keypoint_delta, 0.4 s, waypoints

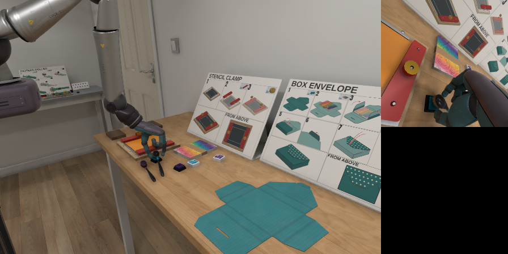R -155 388 874, 5 99 -15, 95 0 32, 16, tips 15 25 124, 15 69 126, 6 43 72, -10 42 61, -21 39 58. Base. Camera 419, -2 32 95, 100 8 0

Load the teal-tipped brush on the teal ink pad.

R508499478489503545481503543t500500500i500500500m500500501r500500503l501500502 B500500500
